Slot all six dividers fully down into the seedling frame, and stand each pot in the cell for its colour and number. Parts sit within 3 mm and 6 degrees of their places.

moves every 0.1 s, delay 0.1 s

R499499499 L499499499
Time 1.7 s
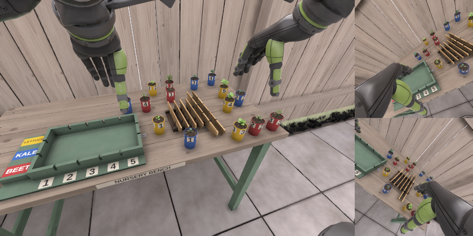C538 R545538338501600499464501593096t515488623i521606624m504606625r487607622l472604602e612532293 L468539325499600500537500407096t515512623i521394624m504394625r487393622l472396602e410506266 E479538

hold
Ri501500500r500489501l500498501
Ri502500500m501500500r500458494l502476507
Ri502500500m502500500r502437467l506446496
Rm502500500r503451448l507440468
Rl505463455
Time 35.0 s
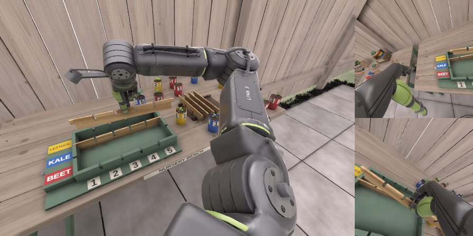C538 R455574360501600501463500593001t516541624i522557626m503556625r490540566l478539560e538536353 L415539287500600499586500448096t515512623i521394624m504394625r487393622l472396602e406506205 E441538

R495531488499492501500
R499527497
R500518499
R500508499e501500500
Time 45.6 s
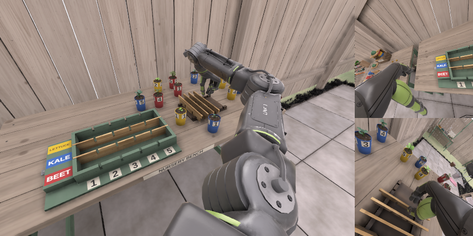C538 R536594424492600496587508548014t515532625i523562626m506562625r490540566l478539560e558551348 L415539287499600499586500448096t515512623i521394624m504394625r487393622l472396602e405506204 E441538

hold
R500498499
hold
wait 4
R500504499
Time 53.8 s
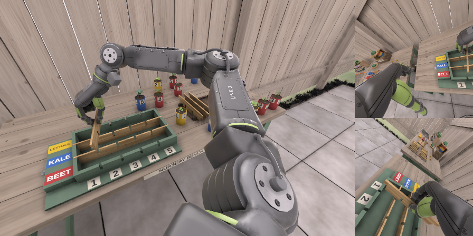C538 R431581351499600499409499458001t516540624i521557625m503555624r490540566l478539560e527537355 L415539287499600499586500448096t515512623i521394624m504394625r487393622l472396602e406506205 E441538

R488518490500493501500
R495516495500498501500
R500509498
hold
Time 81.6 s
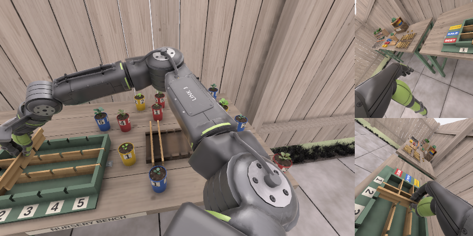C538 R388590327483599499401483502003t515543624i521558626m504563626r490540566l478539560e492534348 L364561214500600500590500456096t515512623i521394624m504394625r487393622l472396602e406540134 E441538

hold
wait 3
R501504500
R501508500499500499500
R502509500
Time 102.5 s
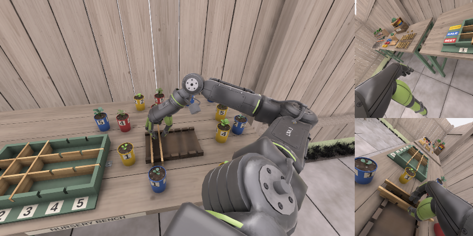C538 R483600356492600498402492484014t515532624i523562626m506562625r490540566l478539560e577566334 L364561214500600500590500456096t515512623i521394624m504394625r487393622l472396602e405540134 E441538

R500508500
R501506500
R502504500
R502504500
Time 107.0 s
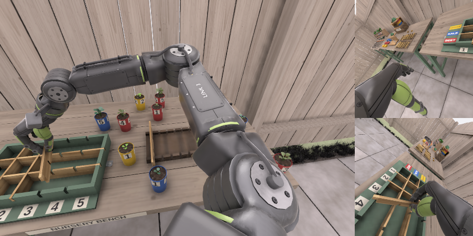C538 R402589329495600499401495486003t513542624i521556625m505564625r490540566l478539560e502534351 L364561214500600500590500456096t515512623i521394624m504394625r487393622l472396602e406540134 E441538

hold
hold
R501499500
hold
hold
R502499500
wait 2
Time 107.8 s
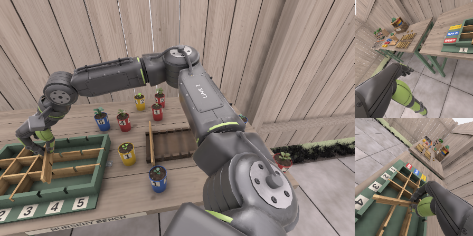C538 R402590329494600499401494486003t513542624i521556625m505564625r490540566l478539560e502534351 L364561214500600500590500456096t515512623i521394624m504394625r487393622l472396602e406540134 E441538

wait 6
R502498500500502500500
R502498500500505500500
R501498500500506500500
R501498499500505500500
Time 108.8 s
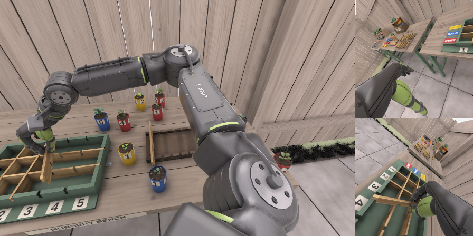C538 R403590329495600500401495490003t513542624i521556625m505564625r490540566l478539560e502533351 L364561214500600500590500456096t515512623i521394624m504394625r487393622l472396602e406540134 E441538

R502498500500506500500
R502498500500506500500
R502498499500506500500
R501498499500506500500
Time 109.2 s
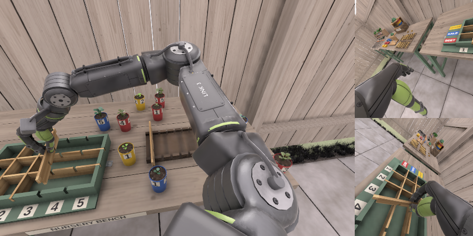C538 R403589329495600500400495498003t513542624i521556625m505564625r490540566l478539560e502532351 L364561214500600500590500456096t515512623i521394624m504394625r487393622l472396602e406540134 E441538

R501498500500506500500
R502498500500506500500
R502498500500505500500
R502498499500505500500
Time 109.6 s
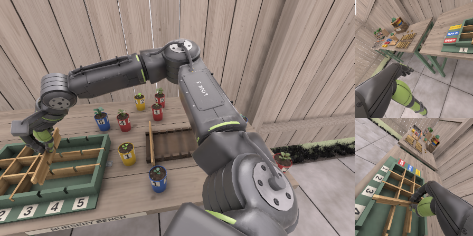C538 R403589329495600500400495508003t513542624i521556625m505564625r490540566l478539560e502530350 L364561214500600500590500456096t515512623i521394624m504394625r487393622l472396602e406540134 E441538

R502498499500506499500e497493497
R501498500500506499500
R501498500500505500500
R502499500500504500500
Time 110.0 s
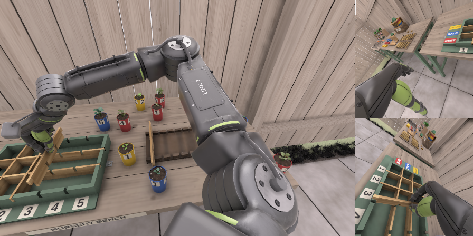C538 R403589329496600501401496516003t513542624i521556625m505564625r490540566l478539560e501528349 L364561214500600500590500456096t515512623i521394624m504394625r487393622l472396602e406540134 E441538

R502499500500503500500
hold
hold
hold
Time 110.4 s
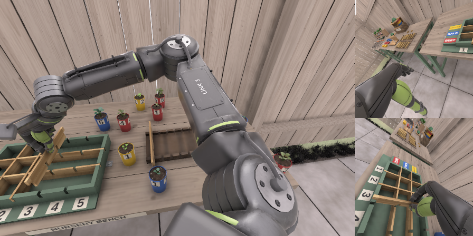C538 R403589329496600501402496520003t513542624i521556625m505564625r490540566l478539560e501528349 L364561214500600500590500456096t515512623i521394624m504394625r487393622l472396602e406540134 E441538

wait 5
R501503500
R501507500501499500500
R501508500
R501507500500500500500
R501505500
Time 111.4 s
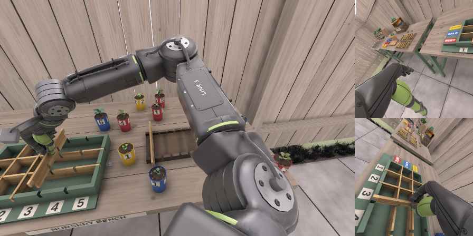C538 R403591329496600502402496519003t513542624i521556625m505564625r490540566l478539560e500529349 L364561214500600500590500456096t515512623i521394624m504394625r487393622l472396602e406540134 E441538

R500504500
hold
R499500500
R500499500
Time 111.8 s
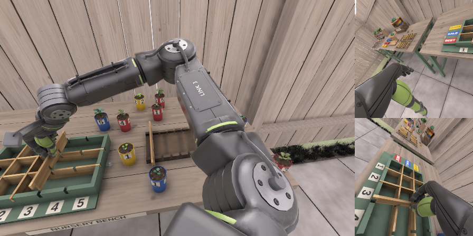C538 R403593329496600501402496520003t513542624i521556625m505564625r490540566l478539560e500530350 L364561214500600500590500456096t515512623i521394624m504394625r487393622l472396602e406540134 E441538

R502499500
R504499500
R504499500
hold
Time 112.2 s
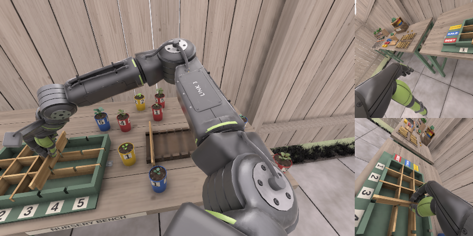C538 R403594329496600501402496520003t513542624i521556625m505564625r490540566l478539560e500530350 L364561214500600500590500456096t515512623i521394624m504394625r487393622l472396602e406540134 E441538

R501500500
R500501500
R500501500
hold
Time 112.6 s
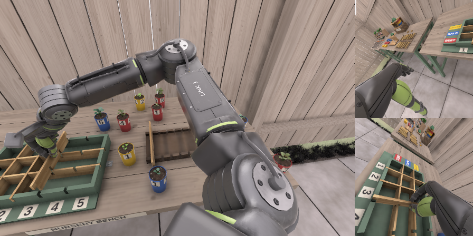C538 R403594329496600501402496520003t513542624i521556625m505564625r490540566l478539560e500530350 L364561214500600500590500456096t515512623i521394624m504394625r487393622l472396602e406540134 E441538

hold
R501499500
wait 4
R501500500
R501502500
R501504500500501500500
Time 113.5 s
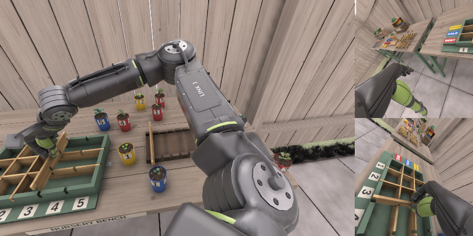C538 R403595329496600501402496520003t513542624i521556625m505564625r490540566l478539560e499531350 L364561214500600500590500456096t515512623i521394624m504394625r487393622l472396602e406540134 E441538

R501505500
R501505500
R502504500
R502504500
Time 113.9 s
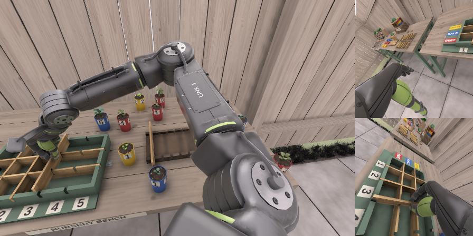C538 R403597329496600501402496521003t513542624i521556625m505564625r490540566l478539560e499532350 L364561214500600500590500456096t515512623i521394624m504394625r487393622l472396602e406540134 E441538

R501504501
R500502501
R499500501
R500499500e499498499
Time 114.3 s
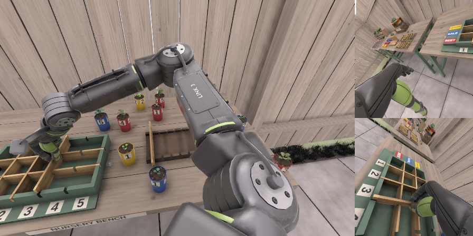C538 R403599329496600502402496521003t513542624i521556625m505564625r490540566l478539560e499533350 L364561214500600500590500456096t515512623i521394624m504394625r487393622l472396602e406540134 E441538

R502499499e500496499
R504499499t502503498
R504499499t503504497m500499500
R502500500t503504497
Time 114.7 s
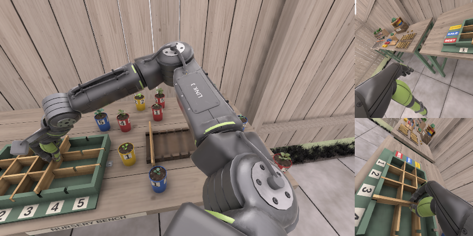C538 R404599329496600502402496521004t513541624i521556625m505563625r490540566l478539560e499532350 L364561214500600500590500456096t515512623i521394624m504394625r487393622l472396602e406540134 E441538

R500500500t504508496
R500500500t505511496
R500500500t506513496
R500500500
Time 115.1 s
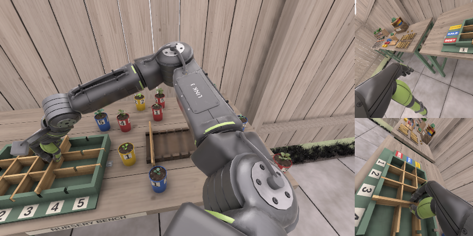C538 R403599329496600502402496521003t514541623i521555625m505563626r490540566l478539560e499532350 L364561214500600500590500456096t515512623i521394624m504394625r487393622l472396602e406540134 E441538

R500500500
hold
R502500501
R503500501
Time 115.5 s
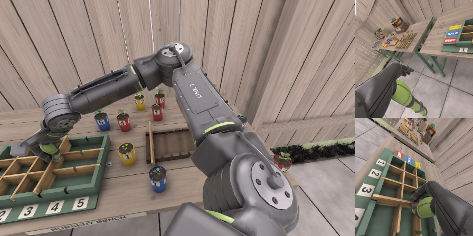C538 R403600329496600502402496520003t515542623i521556625m505564626r490540566l478539560e498532350 L364561214500600500590500456096t515512623i521394624m504394625r487393622l472396602e406540134 E441538

R504500501m500499500
R502499500
Rm500499500
R500501500
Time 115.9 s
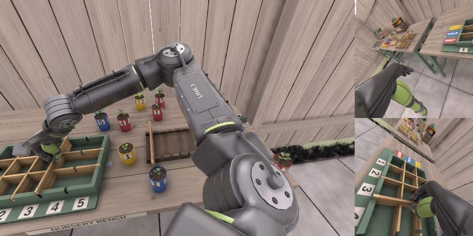C538 R404600329496600502402496520003t515542623i521557625m505564626r490540566l478539560e499532350 L364561214500600500590500456096t515512623i521394624m504394625r487393622l472396602e406540134 E441538

R500502500
hold
hold
hold
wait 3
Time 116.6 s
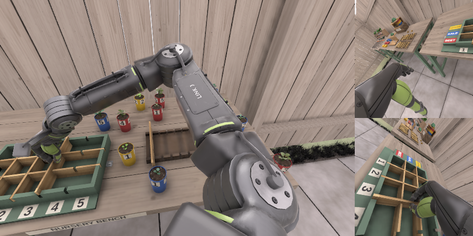C538 R403601329496600502402496520003t515542623i521557625m505564626r490540566l478539560e498533350 L364561214500600500590500456096t515512623i521394624m504394625r487393622l472396602e406540134 E441538

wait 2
R501498500501500500500
R501496500502500501500
R501495499503500501500
R502495499503500501500
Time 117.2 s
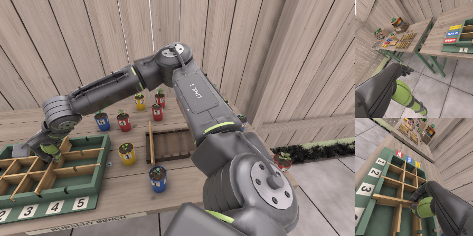C538 R403600329495600503402495520003t515542623i521557625m505564626r490540566l478539560e498532350 L364561214500600500590500456096t515512623i521394624m504394625r487393622l472396602e406540134 E441538

R501495499503500500500
R501495500502500500500
R501492500
R501490500501500500500
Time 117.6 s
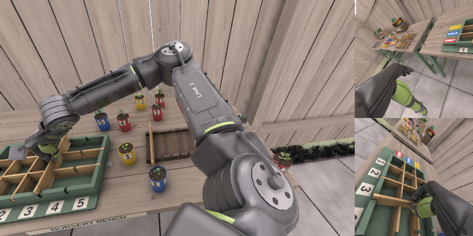C538 R403599329495600507402494520003t515542623i521557625m505564626r490540566l478539560e498531349 L364561214500600500590500456096t515512623i521394624m504394625r487393622l472396602e406540134 E441538

R501492500
hold
hold
hold
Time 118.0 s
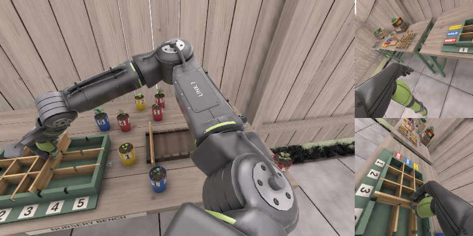C538 R403596329495600508402494520003t515542623i521557625m505564626r490540566l478539560e498530349 L364561214500600500590500456096t515512623i521394624m504394625r487393622l472396602e406540134 E441538

hold
hold
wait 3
R501500500500496501500
R501501500500493501500
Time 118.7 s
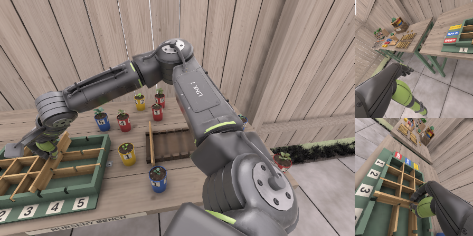C538 R403596329495600508402494520003t515542623i521557625m505564626r490540566l478539560e498530349 L364561214500600500590500456096t515512623i521394624m504394625r487393622l472396602e406540134 E441538

R501503500500495500500
R501504500
R501504500
R501503500
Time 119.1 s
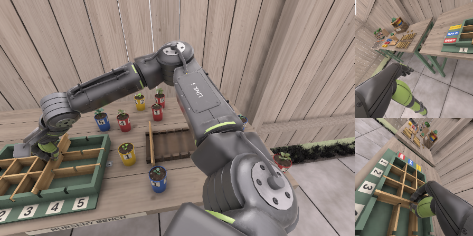C538 R403598329495600508401494513003t516542623i521557625m505564626r490540566l478539560e499531350 L364561214500600500590500456096t515512623i521394624m504394625r487393622l472396602e406540134 E441538

R503501500
R504500500
R502500500
R499500500
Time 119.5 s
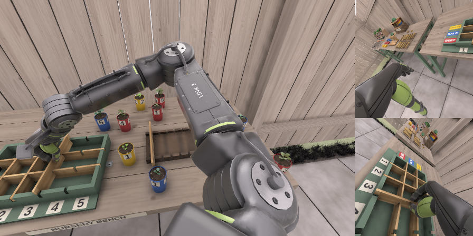C538 R404599329495600508401494513003t516542623i521557626m505564626r490540566l478539560e499532350 L364561214500600500590500456096t515512623i521394624m504394625r487393622l472396602e406540134 E441538

R498499500
R498499500
R500499500
R502499500
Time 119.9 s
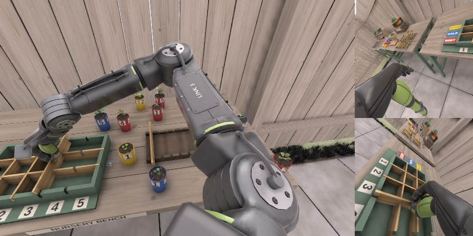C538 R403599329495600508401494513003t516542623i521557626m505564626r490540566l478539560e498532350 L364561214500600500590500456096t515512623i521394624m504394625r487393622l472396602e406540134 E441538

R502499501
R502499502
R502500501
R502500499
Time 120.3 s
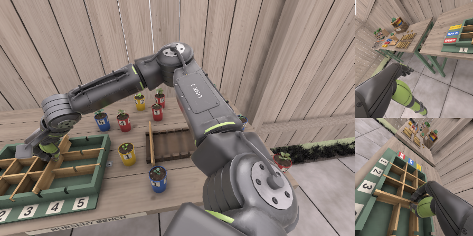C538 R403599329495600508401494513003t516542623i521557626m505564626r490540566l478539560e499532350 L364561214500600500590500456096t515512623i521394624m504394625r487393622l472396602e406540134 E441538

R502499498e498496498
R501499497
hold
R501499500
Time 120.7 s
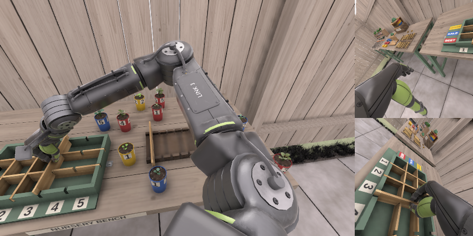C538 R403599328495600508401494513003t515543623i521557626m505564626r490540566l478539560e498531350 L364561214500600500590500456096t515512623i521394624m504394625r487393622l472396602e406540134 E441538

R501500501
R501501501
R502500501
R503500501
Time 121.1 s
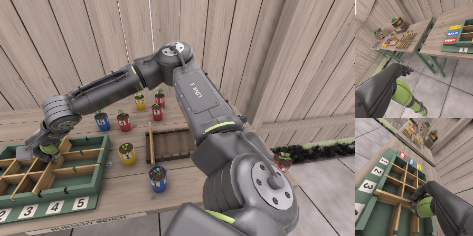C538 R403599329495600508401494513003t515543623i521557626m505564626r490540566l478539560e498532350 L364561214500600500590500456096t515512623i521394624m504394625r487393622l472396602e406540134 E441538

hold
R500501500
R499501500
R498501500
